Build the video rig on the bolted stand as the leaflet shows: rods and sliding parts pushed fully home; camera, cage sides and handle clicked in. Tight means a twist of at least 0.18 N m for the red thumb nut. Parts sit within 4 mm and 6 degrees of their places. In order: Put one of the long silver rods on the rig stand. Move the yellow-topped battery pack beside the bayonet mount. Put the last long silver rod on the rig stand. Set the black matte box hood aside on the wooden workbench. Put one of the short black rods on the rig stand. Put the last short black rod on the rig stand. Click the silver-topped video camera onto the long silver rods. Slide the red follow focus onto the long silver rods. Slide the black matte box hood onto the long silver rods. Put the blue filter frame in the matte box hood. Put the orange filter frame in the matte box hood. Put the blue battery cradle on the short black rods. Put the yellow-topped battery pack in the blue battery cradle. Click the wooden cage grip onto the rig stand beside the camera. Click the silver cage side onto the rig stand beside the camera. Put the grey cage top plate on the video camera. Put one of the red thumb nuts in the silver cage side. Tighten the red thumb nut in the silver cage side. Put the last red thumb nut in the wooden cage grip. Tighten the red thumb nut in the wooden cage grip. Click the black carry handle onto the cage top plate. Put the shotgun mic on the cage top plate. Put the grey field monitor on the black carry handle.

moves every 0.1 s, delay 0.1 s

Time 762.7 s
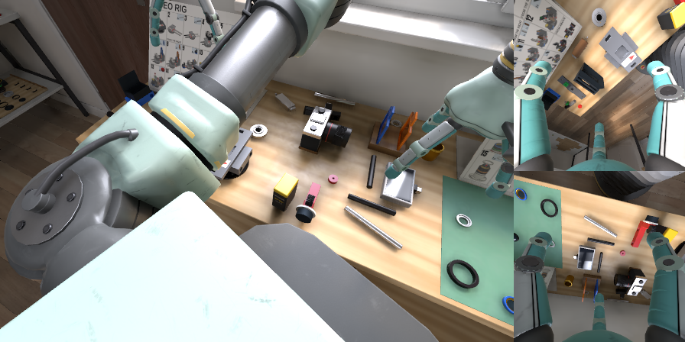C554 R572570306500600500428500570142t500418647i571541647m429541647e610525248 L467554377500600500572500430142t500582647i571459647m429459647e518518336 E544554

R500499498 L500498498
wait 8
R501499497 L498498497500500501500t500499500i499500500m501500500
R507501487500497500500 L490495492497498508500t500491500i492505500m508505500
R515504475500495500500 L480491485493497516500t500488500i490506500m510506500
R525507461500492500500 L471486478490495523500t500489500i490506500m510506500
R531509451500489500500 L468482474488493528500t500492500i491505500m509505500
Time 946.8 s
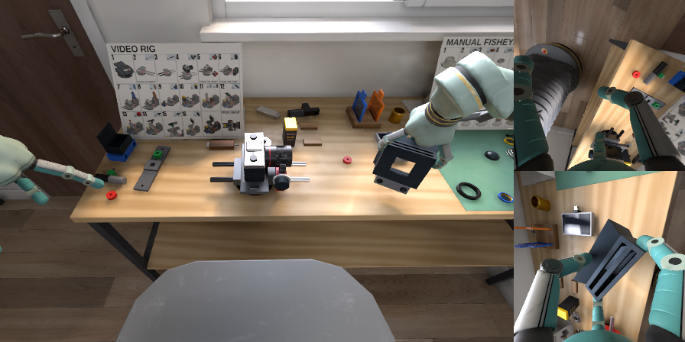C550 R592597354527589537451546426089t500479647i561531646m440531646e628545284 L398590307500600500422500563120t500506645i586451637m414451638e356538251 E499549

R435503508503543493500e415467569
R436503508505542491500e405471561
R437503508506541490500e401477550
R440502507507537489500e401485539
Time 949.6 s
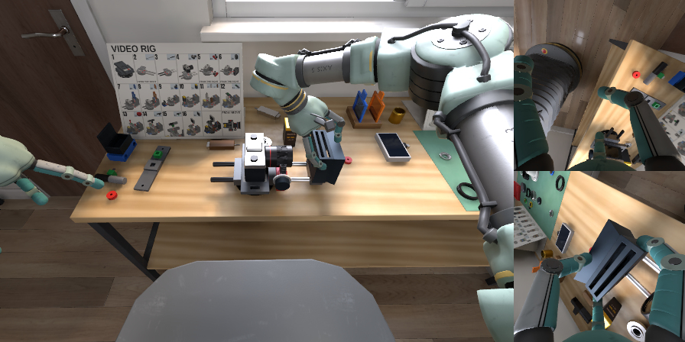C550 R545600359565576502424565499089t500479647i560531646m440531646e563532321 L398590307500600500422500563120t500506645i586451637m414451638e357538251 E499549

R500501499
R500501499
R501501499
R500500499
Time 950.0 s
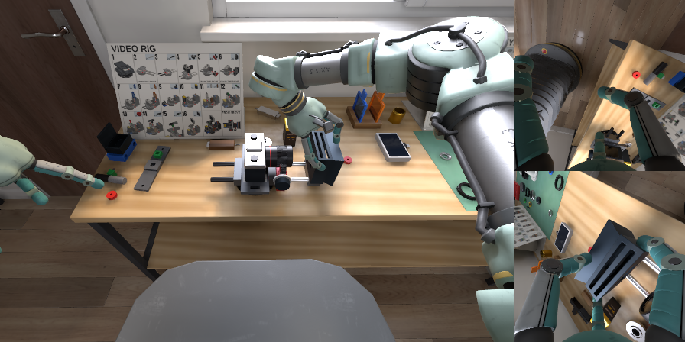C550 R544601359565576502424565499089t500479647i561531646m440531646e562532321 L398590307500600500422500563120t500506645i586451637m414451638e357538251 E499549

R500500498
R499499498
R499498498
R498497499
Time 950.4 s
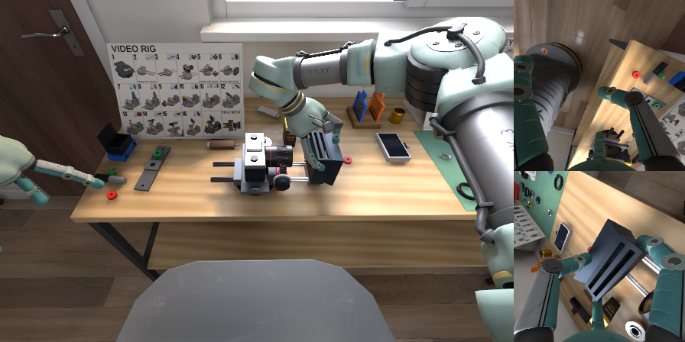C550 R544601359565576502424565499088t500479647i560530646m439530646e562533321 L398590307500600500422500563120t500506645i586451637m414451638e357538251 E499549

R498498499
hold
R500498499
hold
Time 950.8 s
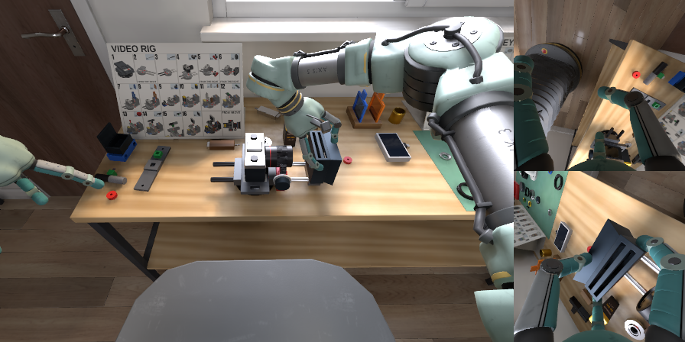C550 R543601359565576502424565499088t500479647i560530646m439530646e561532321 L398590307500600500422500563120t500506645i586451637m414451638e357538251 E499549

hold
R504498499
R508498499
R511499499
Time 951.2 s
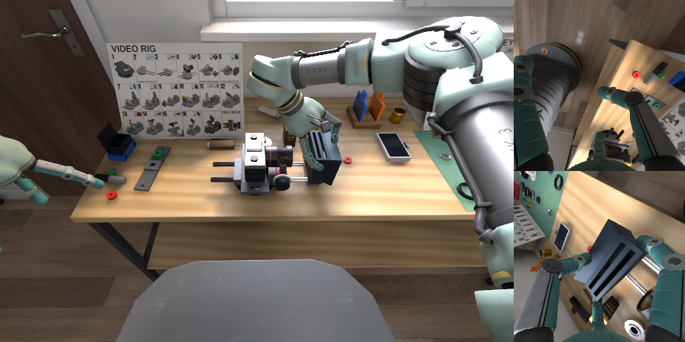C550 R544601359565576502424565499088t500479647i560531646m439530646e561532321 L398590307500600500422500563120t500506645i586451637m414451638e357538251 E499549

R511499499
R508499499
hold
hold
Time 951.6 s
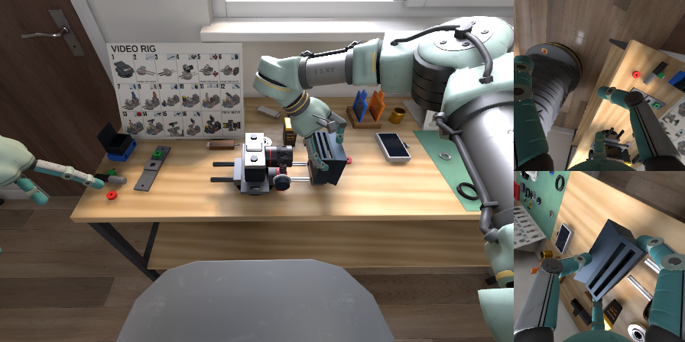C550 R547601359565576502424565499088t500479647i560531646m439530646e564532321 L398590307500600500422500563120t500506645i586451637m414451638e357538251 E499549

hold
R500496499
R499495500500500501500
R496496500
R495497500
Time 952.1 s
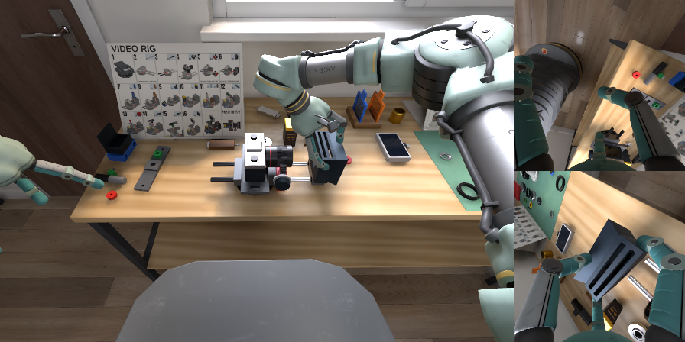C550 R546600359565576502424565499088t500479647i560531646m439530646e564532321 L398590307500600500422500563120t500506645i586451637m414451638e357538251 E499549

R496499499
R498500499
R500501499
R500501499
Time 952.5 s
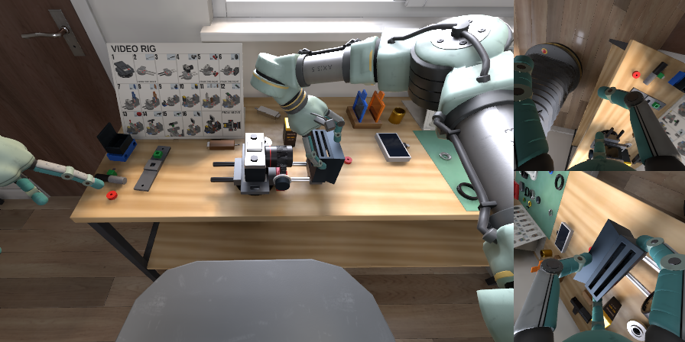C550 R545600359564577502423564499088t500479647i560531646m439530646e563532321 L398590307500600500422500563120t500506645i586451637m414451638e357538251 E499549

R500501499
R500501498
hold
R499499498
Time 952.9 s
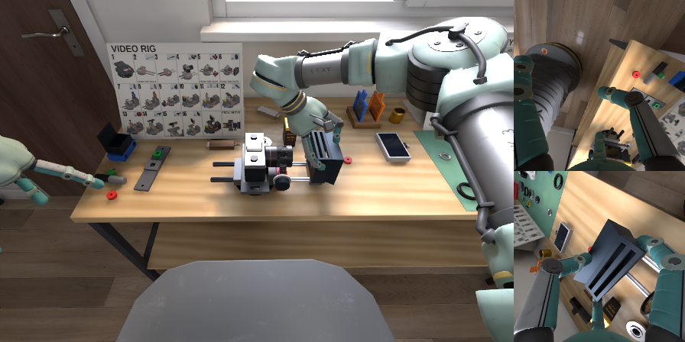C550 R545601359564577502423564499088t500479647i560531646m439530646e562533321 L398590307500600500422500563120t500506645i586451637m414451638e357538251 E499549

R499497499
R498496499
R498496499
R498497499
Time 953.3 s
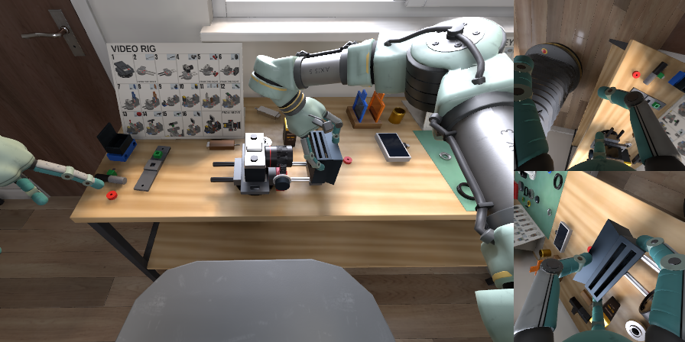C550 R544601359564577502423564499088t500479647i560531646m439530646e562533321 L398590307500600500422500563120t500506645i586451637m414451638e357538251 E499549

hold
hold
R500499499500500501500t500501500i485497502
Ri485496502m515497502
Rt500502500
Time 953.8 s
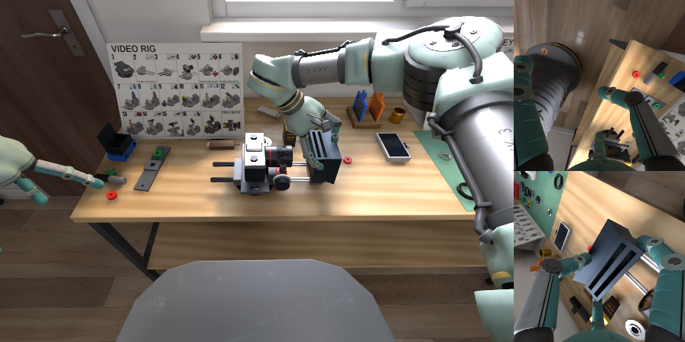C550 R543601360564576502424564499089t500479647i560531646m439530646e561532321 L398590307500600500422500563120t500506645i586451637m414451638e357538251 E499549

hold
Rt500503500
R501498498
R504498498
R507498498
R510498498
R511498498t500498500
